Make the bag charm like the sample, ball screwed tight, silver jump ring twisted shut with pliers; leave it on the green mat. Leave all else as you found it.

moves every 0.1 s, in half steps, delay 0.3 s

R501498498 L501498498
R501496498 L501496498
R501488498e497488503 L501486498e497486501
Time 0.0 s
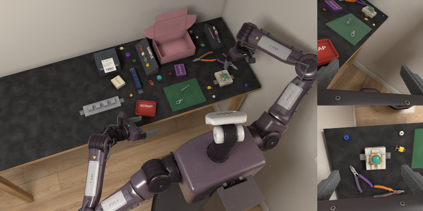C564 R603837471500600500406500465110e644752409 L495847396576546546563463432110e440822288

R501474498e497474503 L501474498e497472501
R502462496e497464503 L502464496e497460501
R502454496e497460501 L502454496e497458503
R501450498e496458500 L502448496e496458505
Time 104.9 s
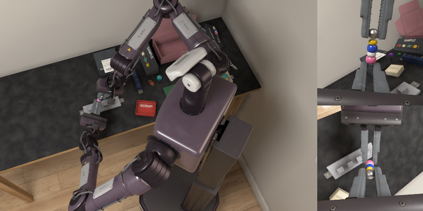C564 R441833424454588504412453506015e514739474 L435845425512497599589545490011e441798297

R503498499453588503500
R503498499453588503500
R503498499453588503500
R503498499453588503500e502526505
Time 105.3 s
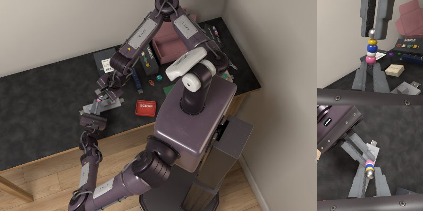C564 R441833424453588504448469580015e516748477 L435845425512498599589545490011e441798297

R503498499454590506500
R503500499455590504500
R503500499453588503500 L503500499
R502498501454586506500e506520501
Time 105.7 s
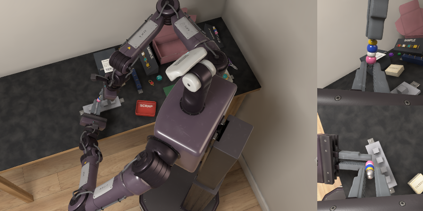C564 R441833424454589504505498600015e517752478 L435845425512498599589545490011e441798297

R502498501454588506500
R503498499453588503500
R503498499453588503500
R503498499455588504500
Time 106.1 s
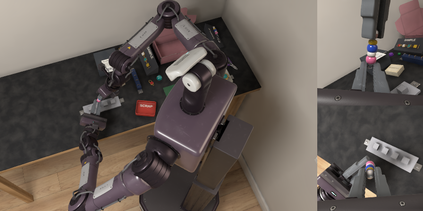C564 R440833424453588504565531569015e518758479 L435845425512498599589545490011e441798297

R503498499455588504500
R501498498452588505500e503520497
R503498499452590505500
R503498499453590503500
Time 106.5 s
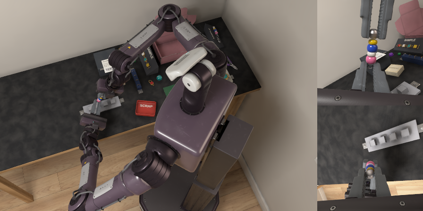C564 R441833424454588504589547500015e519764479 L435845425512498599589545490011e441798297

R503498499455588504500e498502499
R503498499455588504500
R503498499454588506500e502502501
R503500499452588505500e500492500
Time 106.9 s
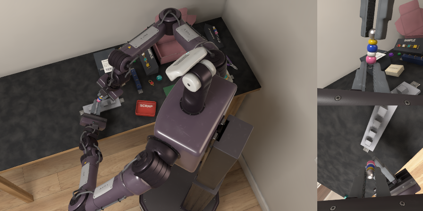C564 R441833424454589504561535429015e519769478 L435845425512497599589545490011e441798297

R503498499453588503500
R503498499463568504500
R501498498484532502500
R503498499
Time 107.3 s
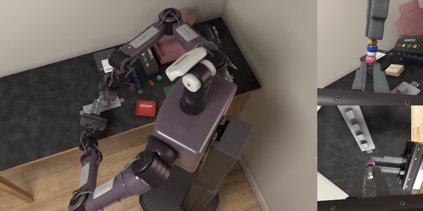C564 R441833424453588504491500400015e519769478 L435845425512498599589545491011e441798296

hold
hold
R503498499499498502510
hold
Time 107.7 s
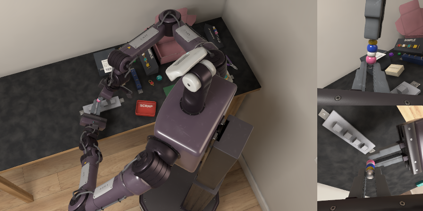C564 R440833424454588505469489406015e519770478 L434845425512497599589545491011e441798296

R503498499500500500500
hold
hold
hold
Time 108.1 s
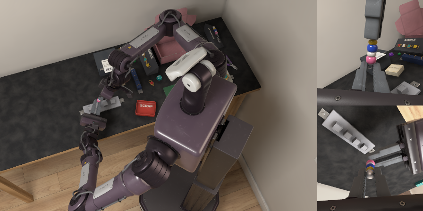C564 R441833424453588504470488405015e520770478 L435845425512498599589545491011e441798296

hold
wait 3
R503498499509480500500
R503498499529444497500
R503498499543420497500e495476502
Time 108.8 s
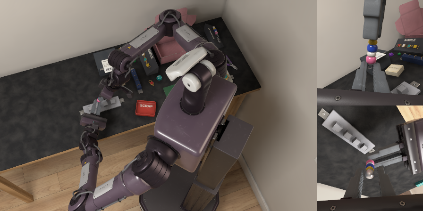C564 R440833424453588504469488405025e520770478 L435845425512498599589545490011e441798296

R503498499545412496500
R502498501547412497500
R502500501547412497500e494474499
R503500499547410497500
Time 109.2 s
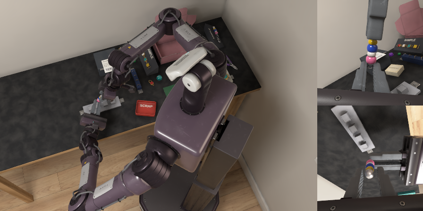C564 R440833424453588504514512402025e519766479 L435845425512498599589545491011e441798297

R503498499547412497500
R503498499547412497500
R503498499545412496500e496472500
R503498499545412496500
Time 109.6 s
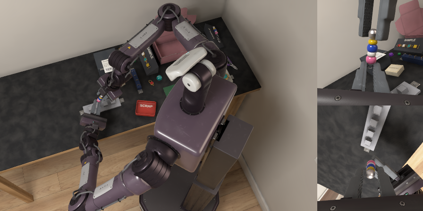C564 R440833424453588504566538435025e518762479 L435845425512498599589545491011e441798297

R504498500547412497500
R504498500547412497500
R503498499547412497500e492470494
R500498500545412496500
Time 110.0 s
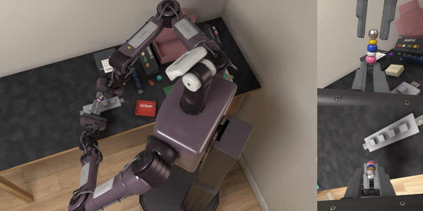C564 R440833424453588504588546506025e517756479 L435845425512497599589545490011e441798297

R502498501545412496500
R503498499547412497500
R503498499547412497500e491468490
R503498499545412496500
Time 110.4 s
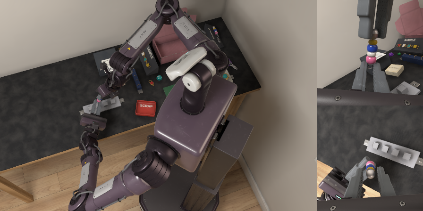C564 R440833424453588504561529574025e516750478 L435845425512498599589545491011e441798297

R503498499545412496500
R504500500547412497500
R504498502547412497500e491468485
R503498499545410496500
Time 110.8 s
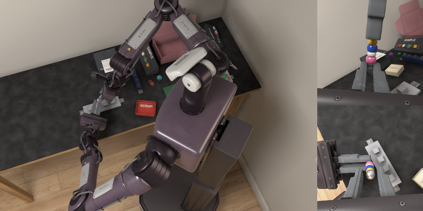C564 R440833424454588504491491599025e515742475 L435845425512498599589545491011e441798296

R503498499545412496500
R503498499547412497500
R503498499547412497500e491468481
R503498499545412496500
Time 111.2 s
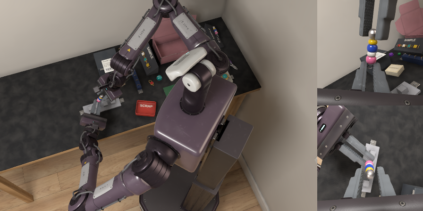C564 R440833424453588504432461562025e513735472 L435845425512498599589545491011e441798297

R503498499545412496500
R502498501536432498500e494474480
R502498501516468498500
hold
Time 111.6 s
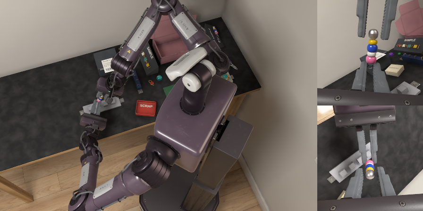C564 R440833424453588504412454490025e512727468 L435845425512497599589545491011e441798297

hold
R503500499500500500495
hold
hold
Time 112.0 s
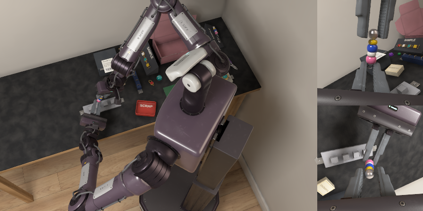C564 R440833424454588504417458465025e511725466 L435845425512498599589545491011e441798296

hold
hold
R504498502500502500495
hold
R502498501499500502495
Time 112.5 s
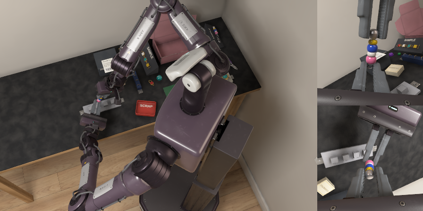C564 R440833424454588504417458465020e511725466 L435845425512498599589545491011e441798296

hold
hold
R503498499
hold
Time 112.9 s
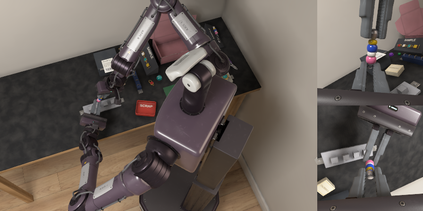C564 R440833424453588504417457465015e511725466 L434845425512498599589545491011e441798296

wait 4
R503498499497506501500
R503498499480538502500
R503498499462574503500
R502498501453590503500
R502500501452592505500
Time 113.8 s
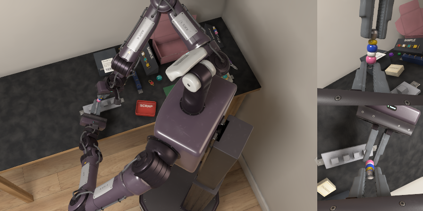C564 R441833424453588504415456472015e511725467 L435845425512497599589545491011e441798296

R502500501452590505500e505534518
R504498502452592505500
R504498500452592505500
R503500499452592505500
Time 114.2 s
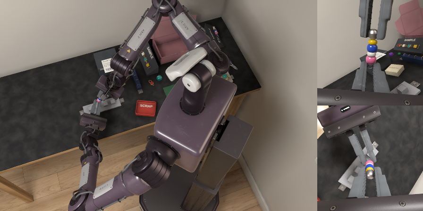C564 R440833424454588504427459555015e513735472 L434845425512498599589545490011e441798296

R503500499453590503500
R503498499453590503500e503528508
R503498499452592505500
R503498499452592505500
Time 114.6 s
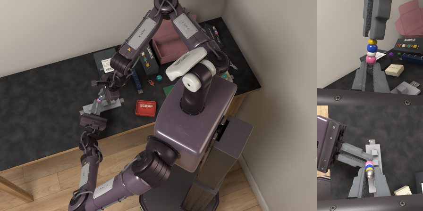C564 R440833424453588504476483596015e514741475 L435845425512498599589545490011e441798297

R503500499450592505500
R503500499450592505500e504530506
R503498499452590505500
R503498499452590505500
